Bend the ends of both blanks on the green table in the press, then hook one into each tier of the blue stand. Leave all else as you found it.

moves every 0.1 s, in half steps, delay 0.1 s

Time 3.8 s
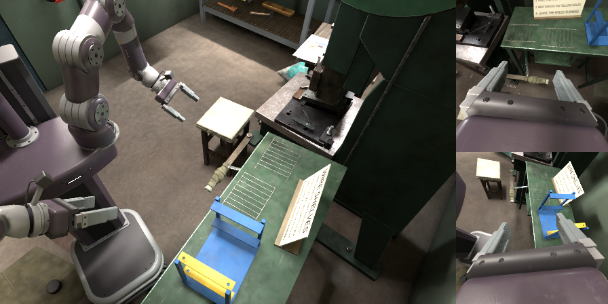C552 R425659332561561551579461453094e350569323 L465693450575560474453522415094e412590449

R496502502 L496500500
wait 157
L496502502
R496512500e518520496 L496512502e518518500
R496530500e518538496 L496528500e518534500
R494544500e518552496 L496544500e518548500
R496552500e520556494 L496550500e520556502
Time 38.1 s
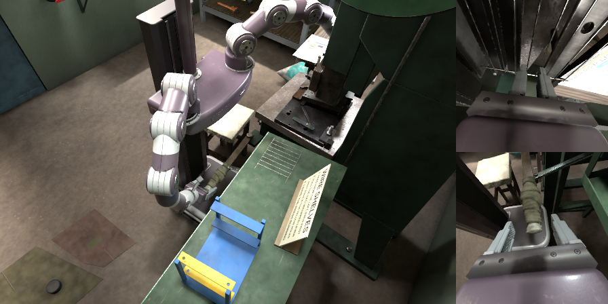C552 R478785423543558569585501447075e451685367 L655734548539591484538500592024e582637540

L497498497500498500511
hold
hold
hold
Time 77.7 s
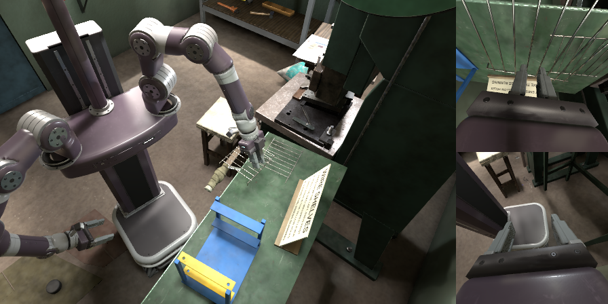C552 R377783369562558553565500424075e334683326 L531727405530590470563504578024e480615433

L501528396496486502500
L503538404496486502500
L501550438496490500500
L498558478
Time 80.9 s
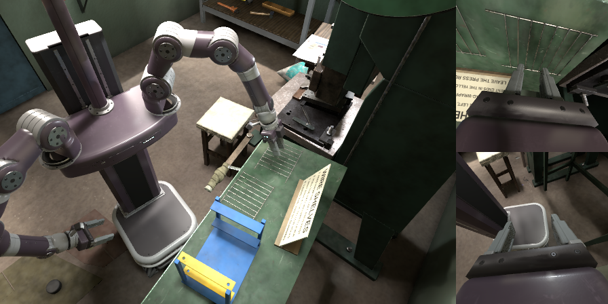C552 R377783369562558553565500424075e334683326 L555733435536591478551501586035e497621448

hold
hold
hold
hold
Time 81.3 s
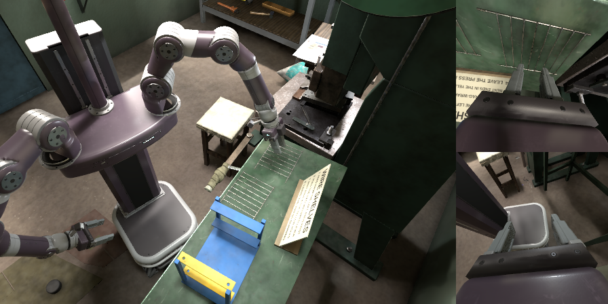C552 R377783369562558553565500424075e334683326 L555733435536591478551500586035e497621448

L498498502
hold
hold
hold
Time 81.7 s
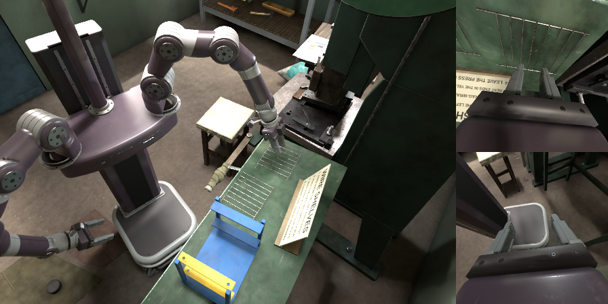C552 R377783369562558553565500424075e334683326 L555733436536591478551500586035e497621448

hold
hold
hold
hold
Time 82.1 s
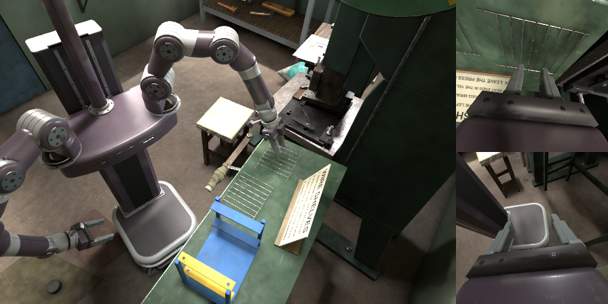C552 R377783369562558553565500424075e334683326 L555733436536591478551500586035e497621448

hold
hold
hold
hold
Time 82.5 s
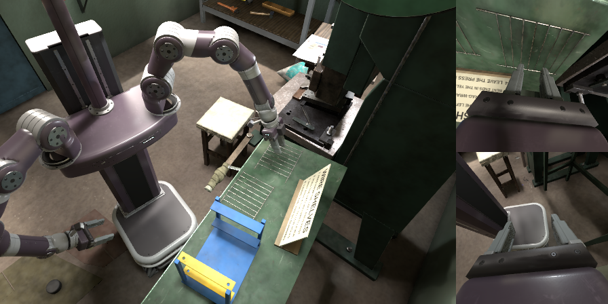C552 R377783369562558553565500424075e334683326 L555733436536591478551500586035e497621448

hold
hold
hold
hold
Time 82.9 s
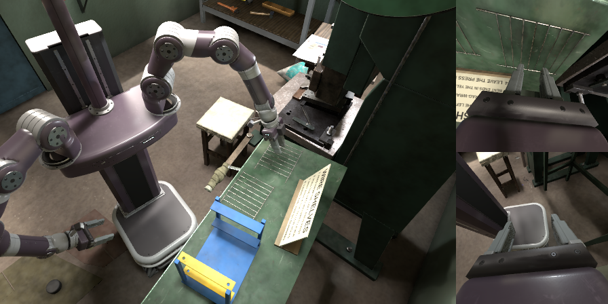C552 R377783369562558553565500424075e334683326 L555733436536591478551500586035e497621448

hold
hold
hold
hold
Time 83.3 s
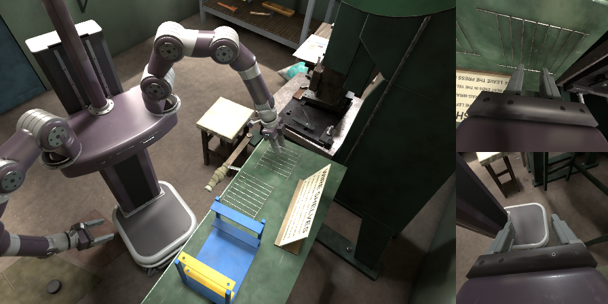C552 R377783369562558553565500424075e334683326 L555733436536591478551500586035e497621448

hold
hold
hold
hold
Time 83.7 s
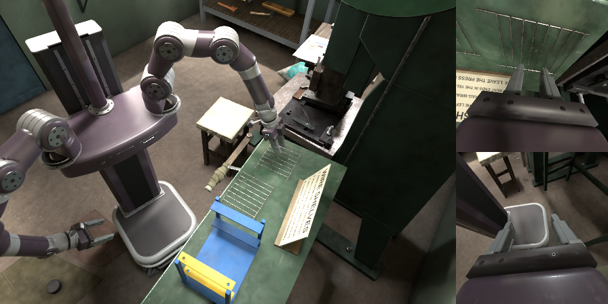C552 R377783369562558553565500424075e334683326 L555733436536591478551500586035e497621448

L502500498
L528514486
L556532472
L560542468
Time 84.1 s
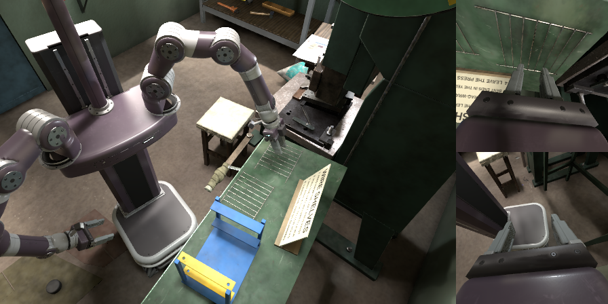C552 R377783369562558553565500424075e334683326 L558734434537591478550500586035e499623448

L550542472
L528536484
L510528494
L502518500
